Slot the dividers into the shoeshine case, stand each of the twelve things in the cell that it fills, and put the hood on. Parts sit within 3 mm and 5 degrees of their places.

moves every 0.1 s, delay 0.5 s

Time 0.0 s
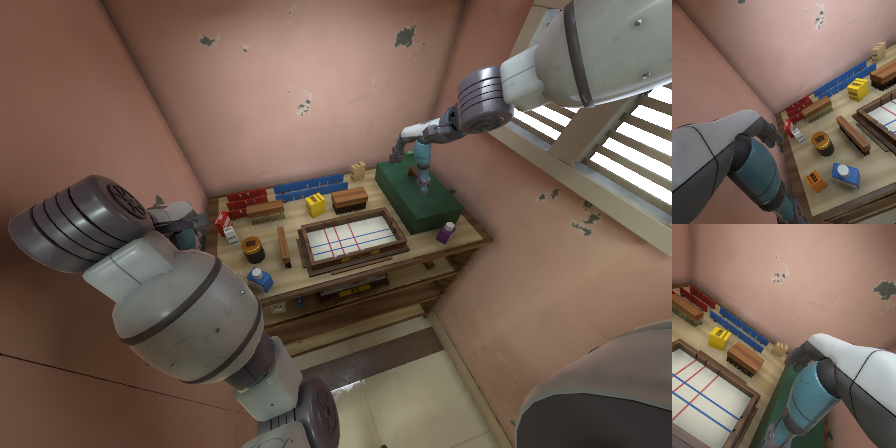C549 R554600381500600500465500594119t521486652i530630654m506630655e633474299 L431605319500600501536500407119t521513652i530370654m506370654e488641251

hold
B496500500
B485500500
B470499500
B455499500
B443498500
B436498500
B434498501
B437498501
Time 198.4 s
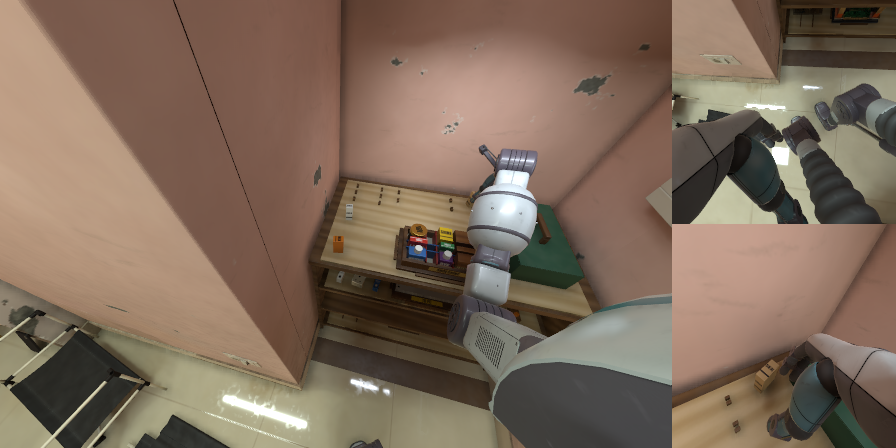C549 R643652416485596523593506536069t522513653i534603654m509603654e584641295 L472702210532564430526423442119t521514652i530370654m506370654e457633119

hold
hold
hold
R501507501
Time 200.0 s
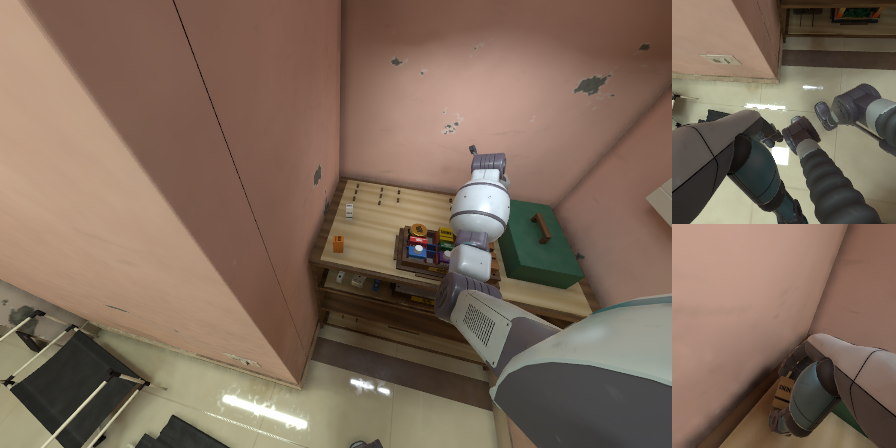C549 R649662430497594533600500508057t522520653i534597655m509597654e579636305 L472702210532563430526423442119t521514652i530370654m506370654e457633119

Rt500508499i499499500m500499499
Rt501513499i499498500m500498499
Rt501511499m500497499
Rt501511499i500494499m500494499
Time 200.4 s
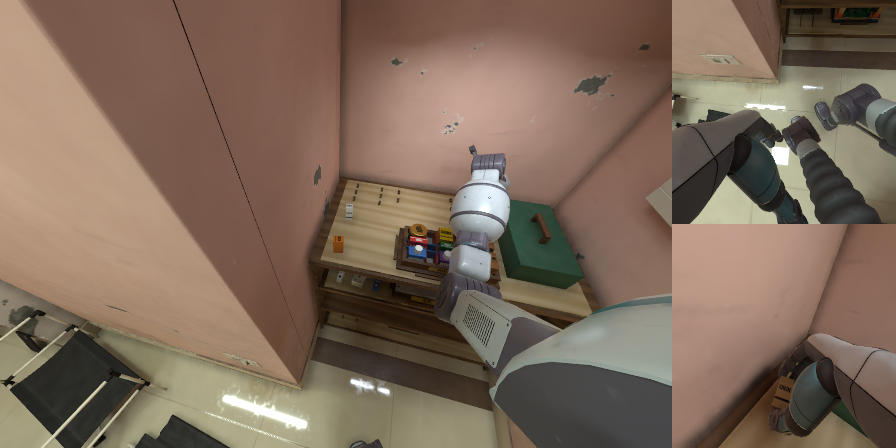C549 R649662430497594533600500508053t522521653i534594655m509594655e579636304 L472702210532563430526423442119t521514652i530370654m506370654e457633119

Ri500493499m500493499
hold
hold
hold
R500489500500499500500
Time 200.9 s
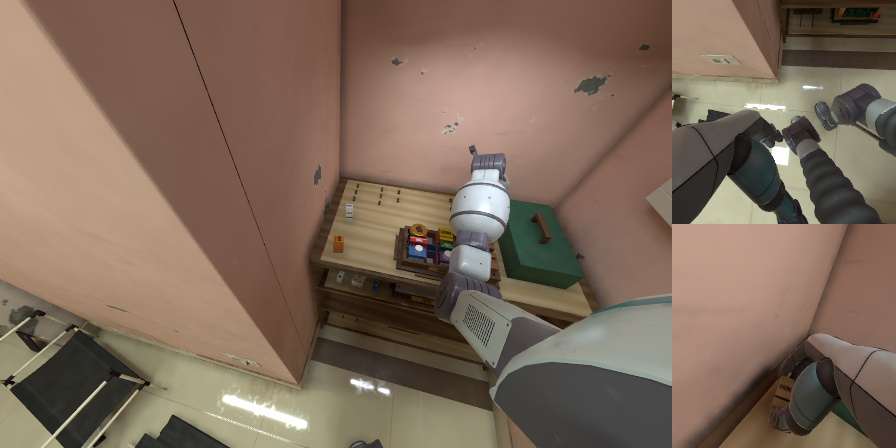C549 R649662430497594533600500508051t522523653i533595655m509595654e579636304 L472702210532563430526423442119t521514652i530370654m506370654e457633119

R497479497500498500500
R486471488500491500500
R473474475500484500500
R463479467500478500500
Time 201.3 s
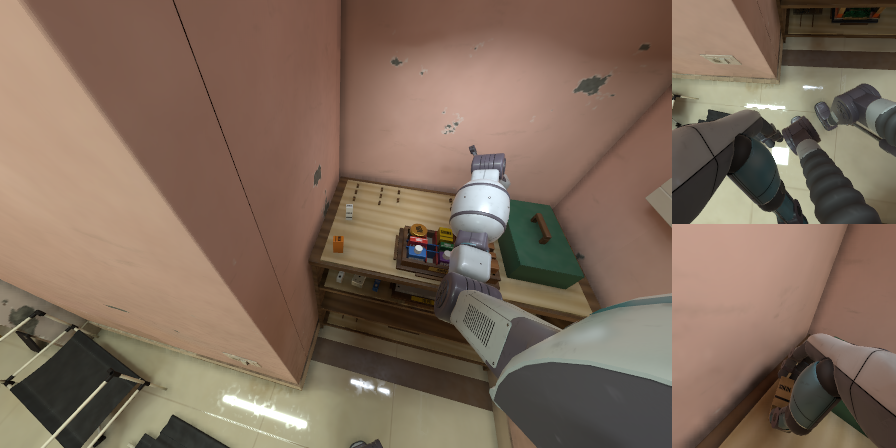C549 R649662430497594533600500508050t522523653i534593655m509593655e579636304 L472702210532563430526423442119t521514652i530370654m506370654e457633119

R459483463500476501500e501526458
R457487462500474501500
R458487462500474501500
R457487462499473501500
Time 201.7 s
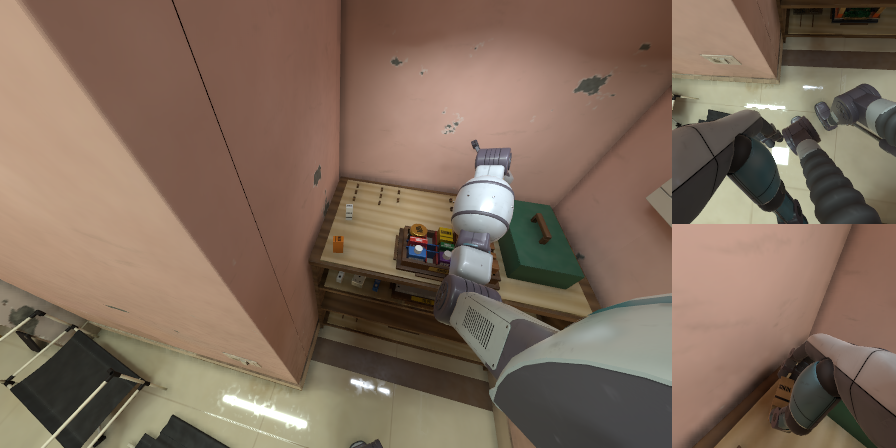C549 R645655427494594533599500516050t522523653i534593655m509593655e579637303 L472702210532563430526423442119t521514652i530370654m506370654e457633119

R456487462499473501500
R457487462500473501500
R457487463500474501500
R457487463499474501500
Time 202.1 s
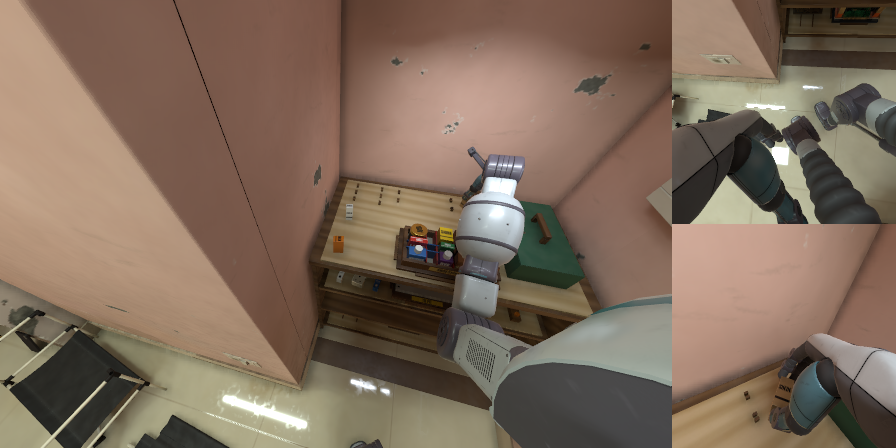C549 R629648412484594530588500547050t522523653i534593655m509593655e579647287 L472702209532563430526423442119t521514652i530370654m506370654e457633119

R456487463499474501500
R457488463499474502500
R459491466499476502500
R471502476499482502500
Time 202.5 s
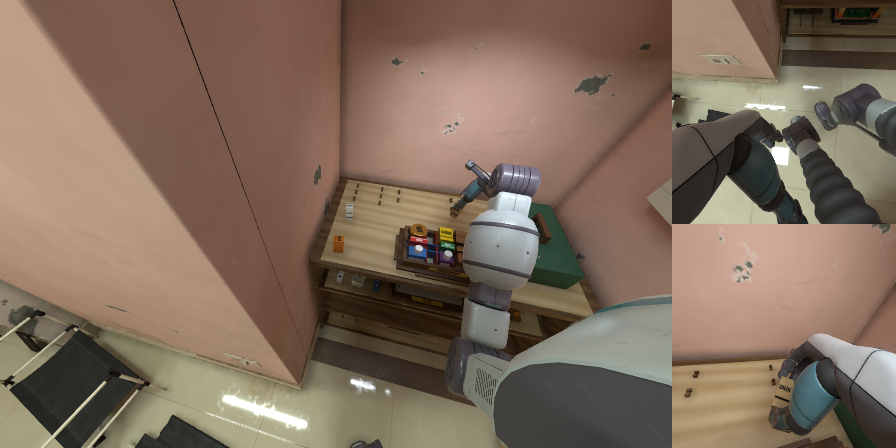C549 R611642397475594523566499575050t522523653i534593655m509593655e581652273 L472702210532563430526423442119t521514652i530370654m506370654e457633119

R484512487499490501500
R494513495499496501500
R498506499
hold
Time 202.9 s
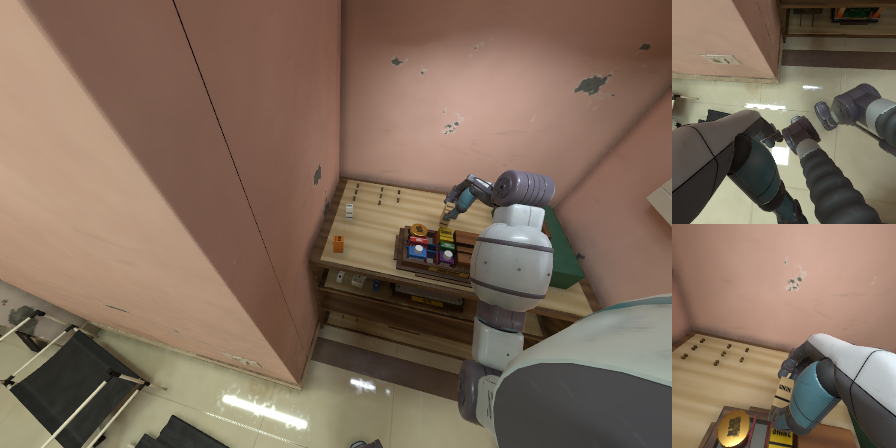C549 R594637382469594513537499593050t522523653i534593655m509593655e585655262 L472702210532563430526423442119t521514652i530370654m506370654e457633119

hold
hold
R500507500500498501500
R500515500500497501500
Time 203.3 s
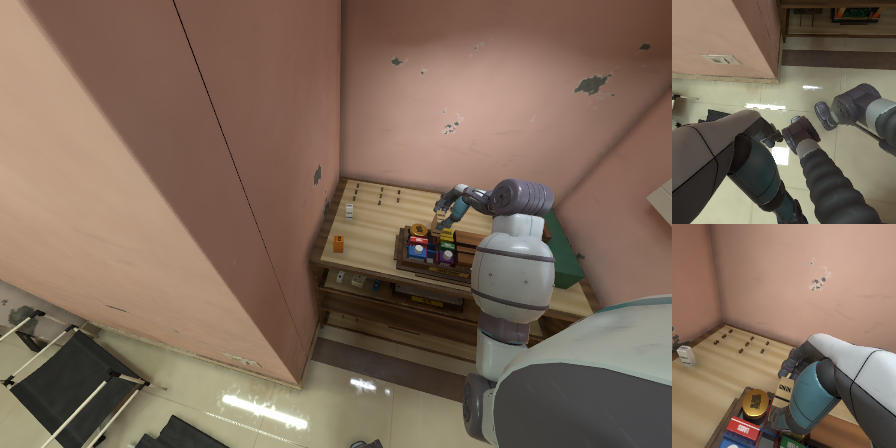C549 R588640376467594508525500597050t522523653i534593655m509593655e586656255 L472702209532563430526423442119t521514652i530370654m506370654e457633119

R500521499
R500520499
R500517499
R500514500
R500512500e503500492
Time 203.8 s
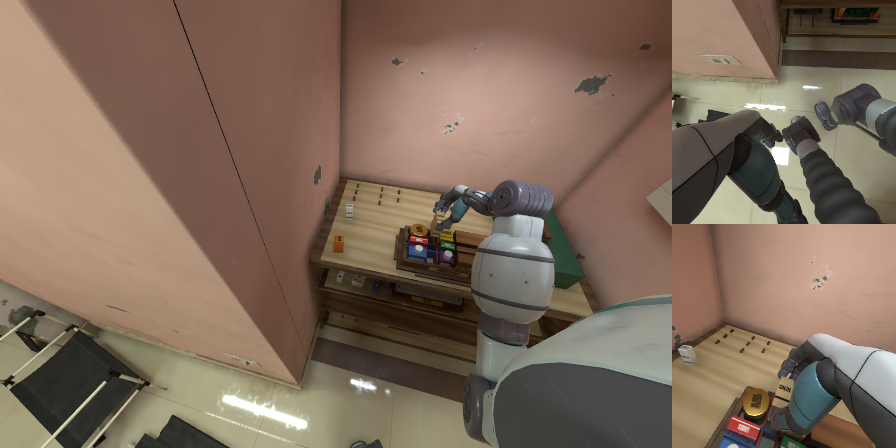C549 R588642377466594507523501597050t522523653i534593655m509593655e586656255 L472702210532563430526423442119t521514652i530370654m506370654e457633119

R500511500e508499491
R501507500e508498494
R500503500
hold
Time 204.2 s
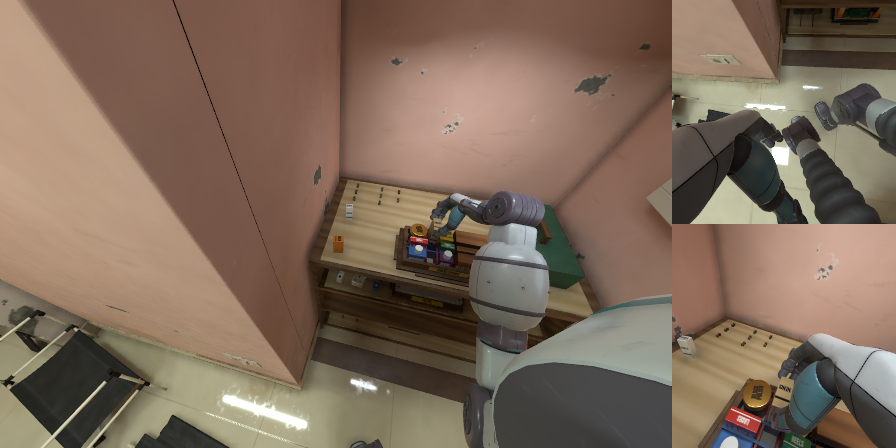C549 R588650376466594507522501598050t522523653i534593655m509593655e585657251 L472702210532563430526423442119t521514652i530370654m506370654e457633119

hold
hold
R501507500
R501513500
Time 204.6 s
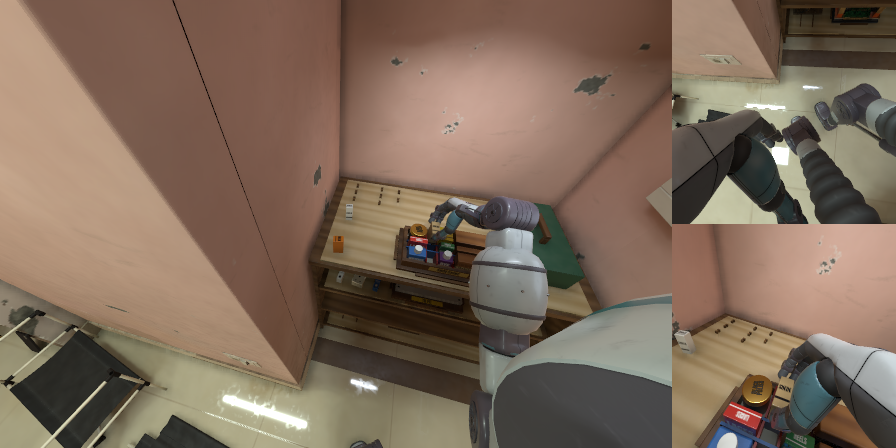C549 R588654376466594507522501598050t522523653i534593655m509593655e587657248 L472702210532563430526423442119t521514652i530370654m506370654e457633119

R500515500
R499511500t500508498i500496499m500496499
Rt500503500i500499500m500499500
Rt500499500i500501500m500501500
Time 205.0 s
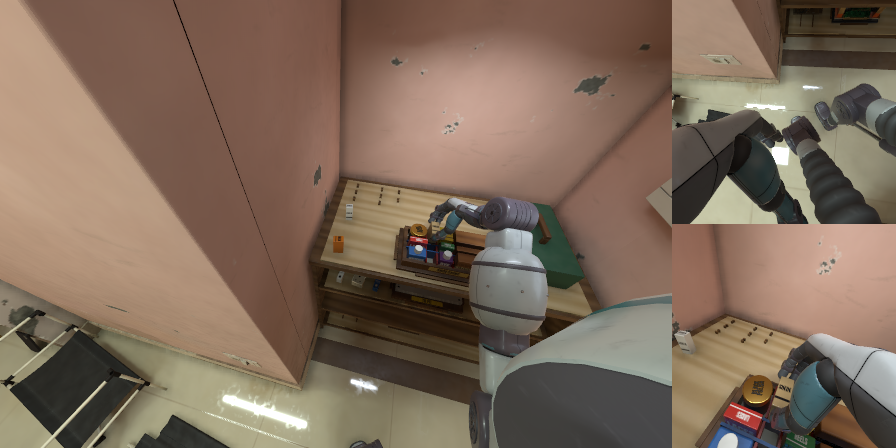C549 R588654376466594507522501598050t522523653i534593655m509593655e587657248 L472702210532563430526423442119t521514652i530370654m506370654e457633119

R501500500
Ri500501500m500501500
Rt500499500i500501500m500501500
Rt500498500i500503500m500503500
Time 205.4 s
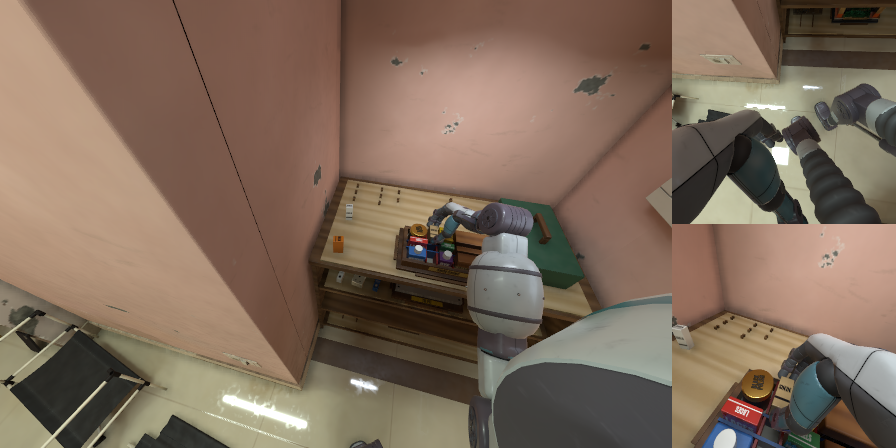C549 R588659376466594507522501598050t522523653i534593654m509593655e586657246 L472702210532563430526423442119t521514652i530370654m506370654e457633119

Rt500496500i500505500m500505500
Ri500503500m500503500
Rt500498500i500501500m500501500
hold
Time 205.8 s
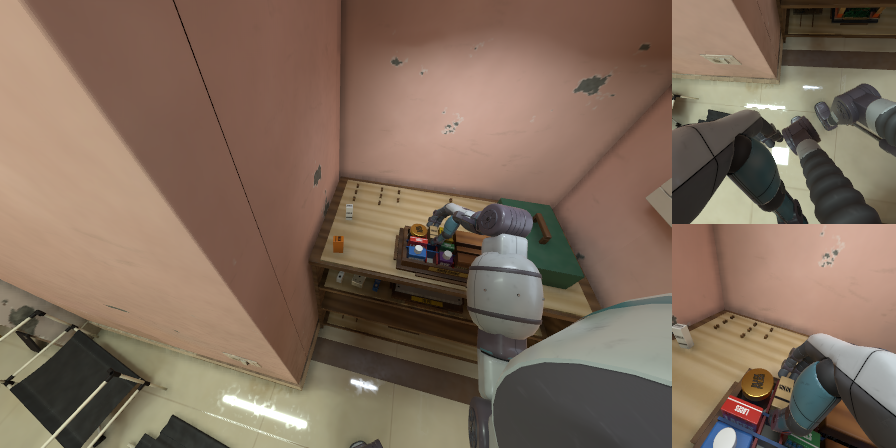C549 R588659376466594507522501598054t522521653i534595655m509595655e586657245 L472702210532563430526423442119t521514652i530370654m506370654e457633119

hold
R500490500t500501500
R498479500500499500500t500503500i500498500m500498500
R491468500500494499500t500506500i500495500m500494500
R480466500499488497500i500495500
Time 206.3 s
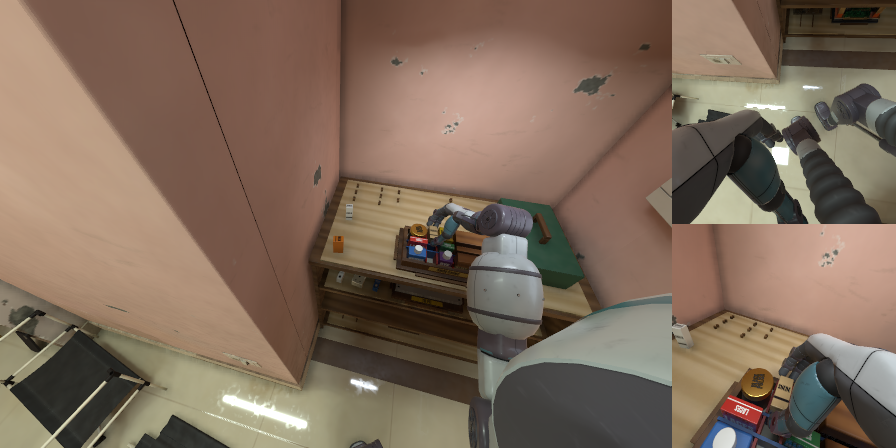C549 R588659376466594507522501598061t522517653i534599655m509599655e586657245 L472702210532563430526423442119t521514652i530370654m506370654e457633119

R466477500499479496500t500503500i500499500m500499500e517492521
R454493500500472495500t500506499i499497500m500497499e514493518
R447504499500468494500t500499500i500499500m500499500e513493516
R446506498501468494500t500503499i500497499m500497499e513493518
R446505498502468495500t500498500i501500500m500501500e510492520
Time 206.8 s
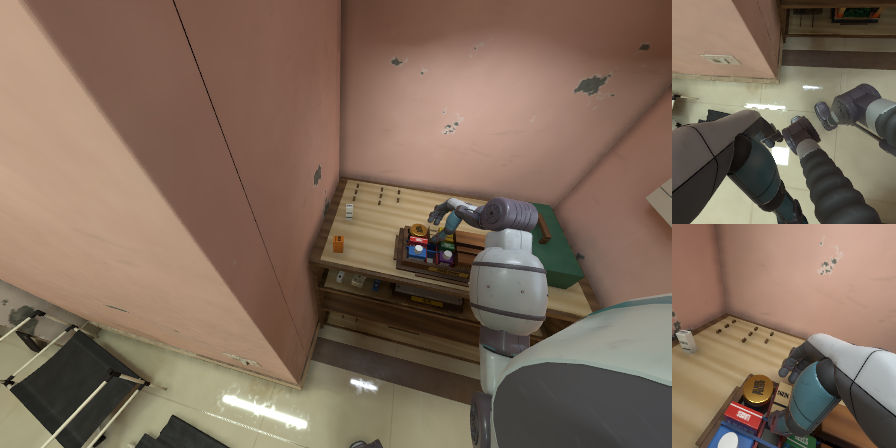C549 R586652376466594506519500598056t522520653i534597655m509597655e588657248 L472702210532563430526423442119t521514652i530370654m506370654e457633119

R446506498502467495500i500501500m500501500e507493522
R446504498503467496500i500501500e503492525
R446506497503467496500e500492526
R446506497504468496500e497493527
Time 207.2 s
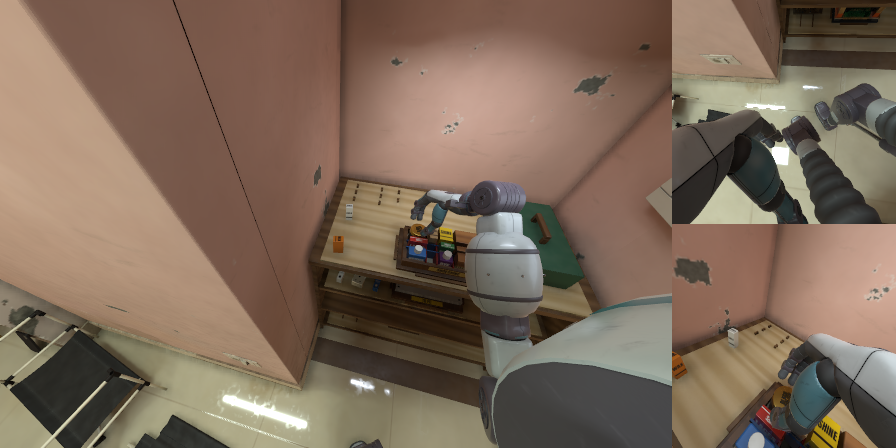C549 R571647376473596496486501599047t522525653i533593655m509592654e594653256 L472702210532563430526423442119t521514652i530370654m506370654e457633119

R446506497505468497500e494493529
R446507496505468498500e491493529
R447505496505467498500e488492530
R447505496506468499500e484492530
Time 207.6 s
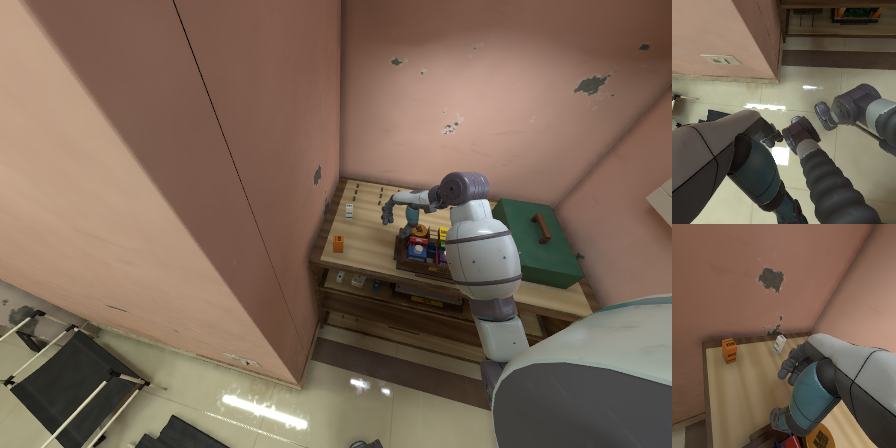C549 R550649375485598489444501583049t522524653i534593654m509593654e597650265 L472702210532564430526423442119t521514652i530370654m506370654e457633119

R449506497506469499500e482493528
R458505497505474500500
R469502498503481500500
R483502498501490501500
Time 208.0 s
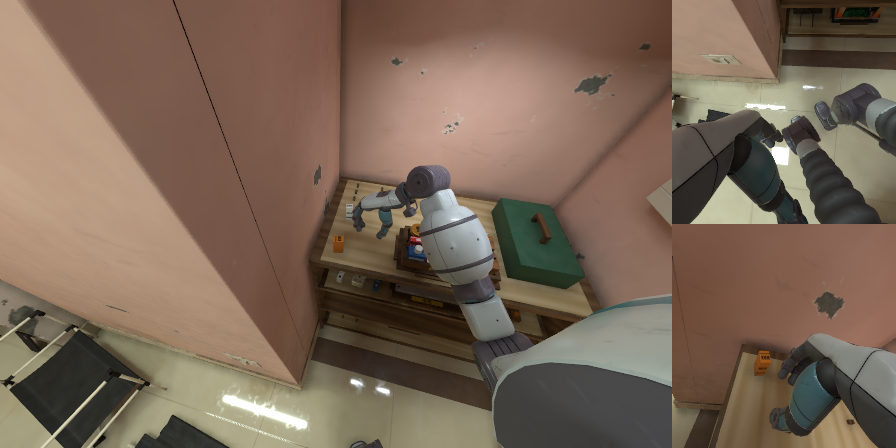C549 R527652373496600492411501546049t522523653i534593654m509593654e595646279 L472702210532564430526423442119t521514652i530370654m506370654e457633119

hold
hold
hold
hold
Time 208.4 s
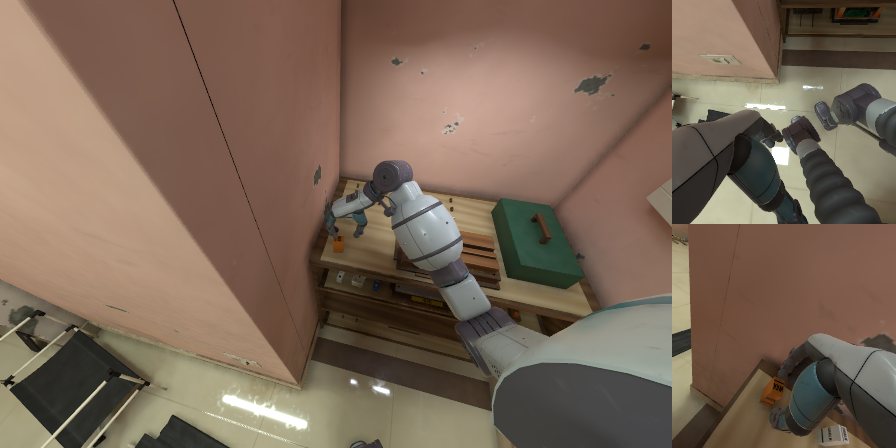C549 R510654372501600498401501512049t522523653i534593654m509593654e590644287 L472702210532563430526423442119t521514652i530370654m506370654e457633119

R499507500
R499513500501500500500
R500517500
R501515500t500502500i500499500m500499500
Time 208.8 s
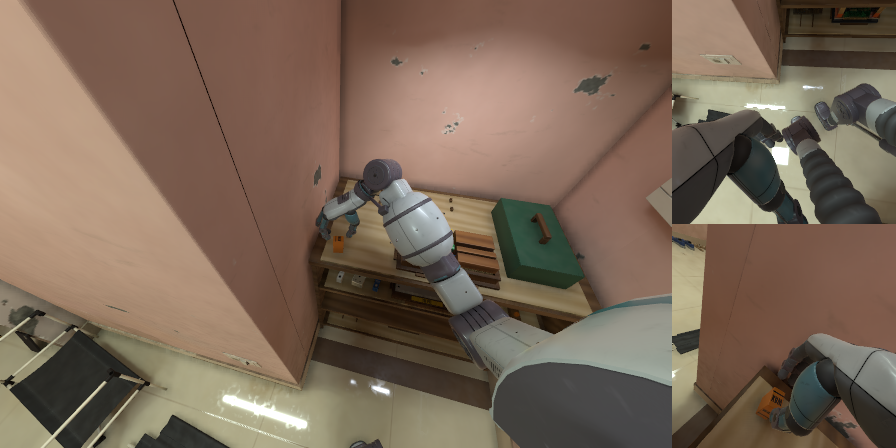C549 R506654372500600499400500503049t522523653i534593654m509593654e588643290 L472702210532563430526423442119t521514652i530370654m506370654e457633119

R500514500t500505500i500496500m500495500
R500513500
R500508500t500504500i500496500m500495500
Rt500503500i500496500m500496500
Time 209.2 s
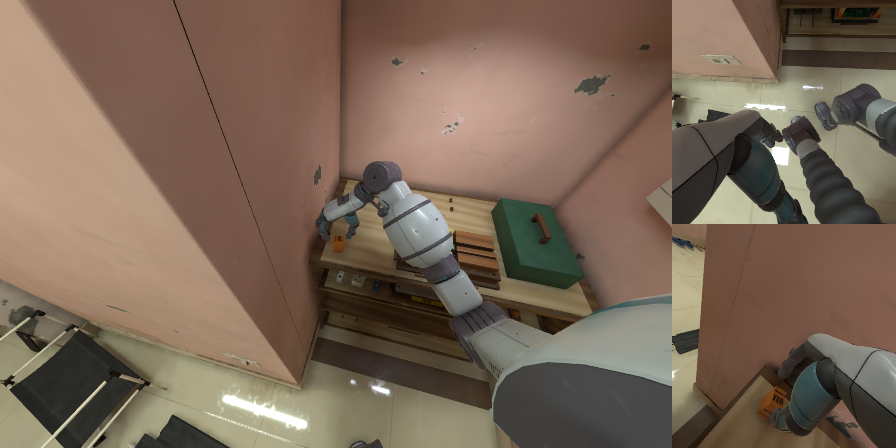C549 R506657372500600499400500503049t522523653i534593654m509593654e588644289 L472702210532563430526423442119t521514652i530370654m506370654e457633119

Rt500503500i500496500
Rt499500500i500501500m500499500
Rt500505499i499499500m500497499
Rt500510498i499496499m500495498
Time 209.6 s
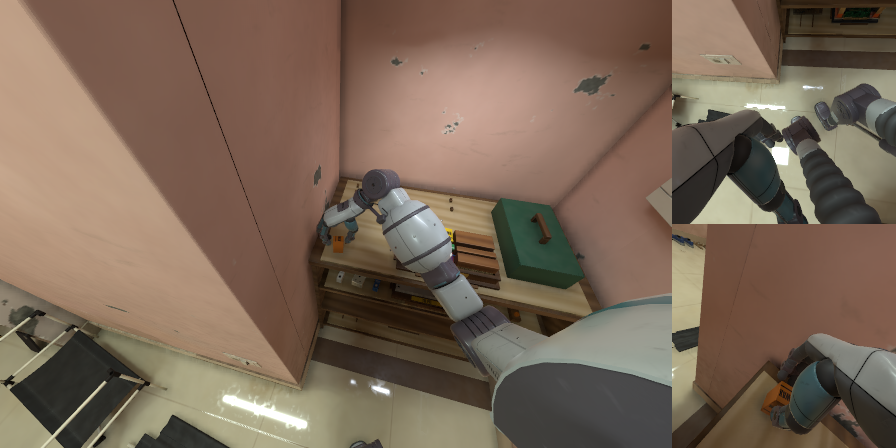C549 R506663372500600500400500503041t522528653i534589654m509589654e588645286 L472702210532563430526423442119t521514652i530370654m506370654e457633119

Rt501513497i499493499m499493498
hold
Rt501511498
hold
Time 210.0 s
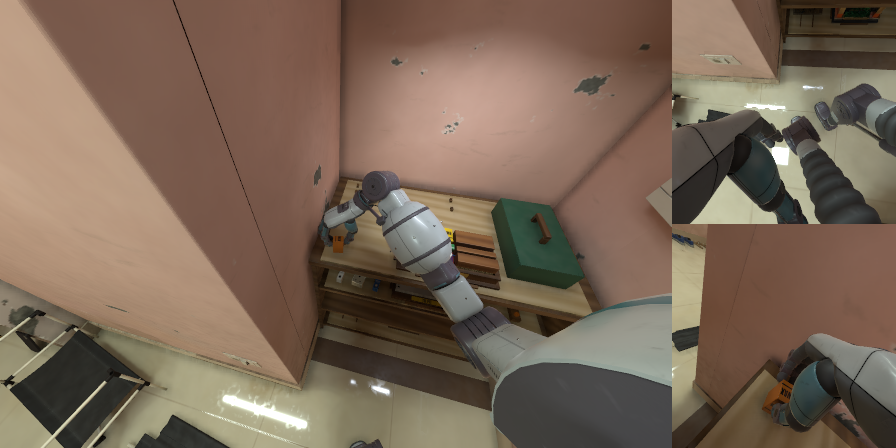C549 R506663372500600500400500503036t522530653i534586654m509586654e588645286 L472702210532563430526423442119t521514652i530370654m506370654e457633119

Ri500494499m500494499
Rt500512498
hold
R500495500
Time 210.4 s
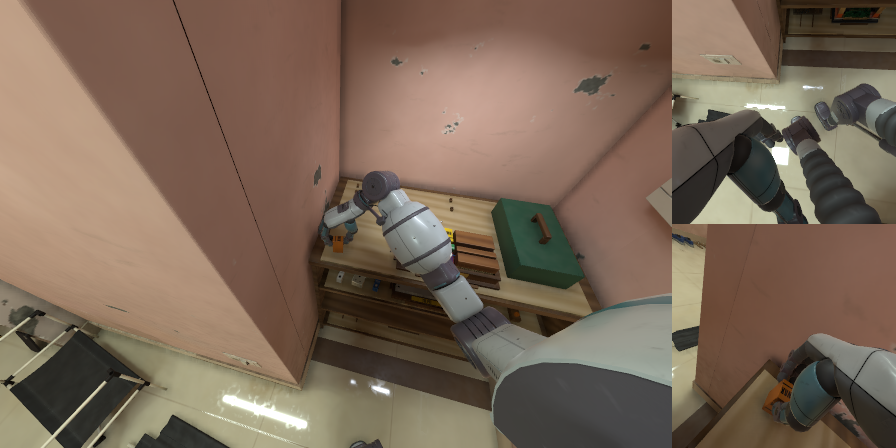C549 R506663372500600500400500503031t522533652i533585654m509584654e588645286 L472702210532563430526423442119t521514652i530370654m506370654e457633119

R500485500e497499505
R507473499500496500500e502494510
R520465496500490500500e512488515
R536466494500482500500e524482516
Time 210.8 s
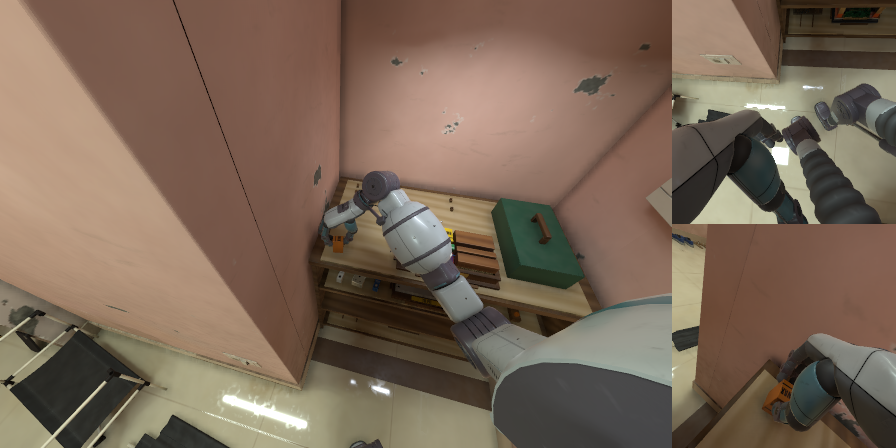C549 R506663372500600500400500503031t522532653i533585654m509584654e588645286 L472702210532563430526423442119t521514652i530370654m506370654e457633119

R548476491499475500500e532480514
R556485490499471500500e539477512
R558489489499469500500e554466514
R558488489499469500500e567451516
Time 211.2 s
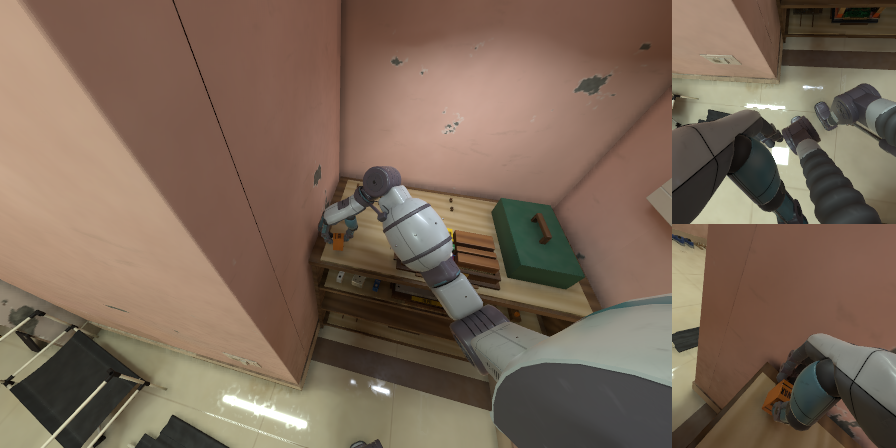C549 R506658371500600500400500502031t521533653i534585654m509584655e588644288 L472702209532563430526423442119t521514652i530370654m506370654e457633119

R559488489499469499500e572439517
R559489489498469499500e567434515
R559489489498469500500e560432512
R559488489498470500500e553430509
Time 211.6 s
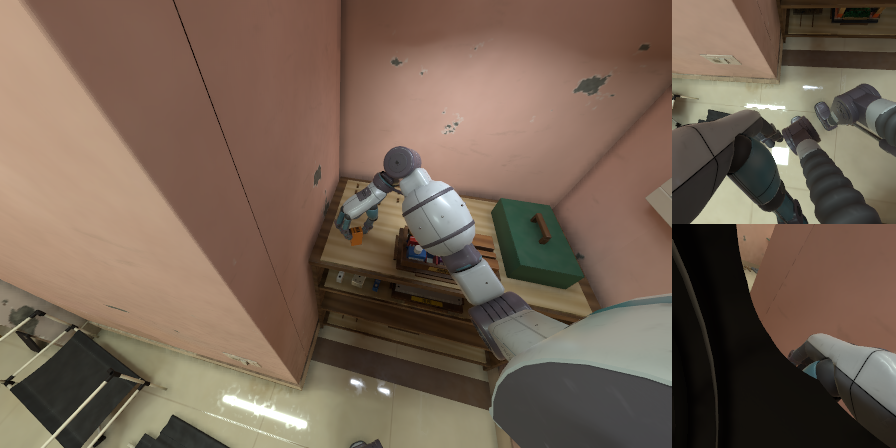C549 R523647368499600501404500472031t521533653i534585654m509584655e600637293 L472702210532563430526423442119t521514652i530370654m506370654e457633119

R559488489499470500500e546430506
R558489489499470500500e539432503
R557490489499470500500e532436501
R546497491499476499500e523449499
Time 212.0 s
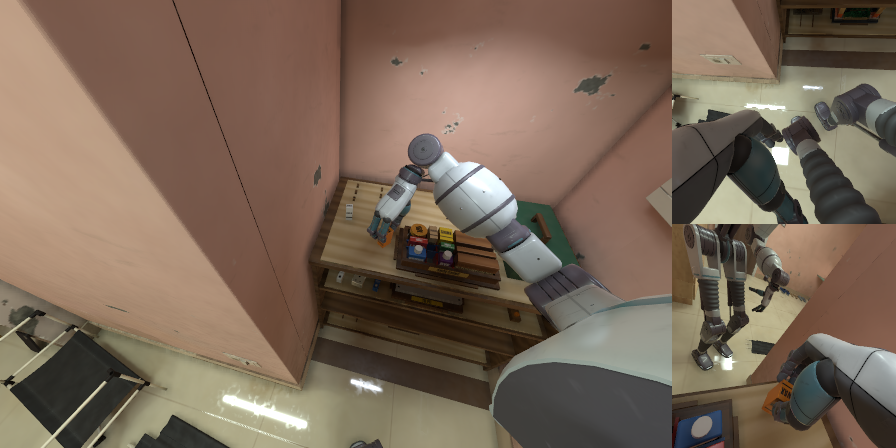C549 R546643364500600501424500434031t521533653i534585654m509584655e626615299 L472702209532563430526423442119t521514652i530370654m506370654e457633119

R530509493499485499500e512472499
R514514497499493499500e504491500
hold
hold
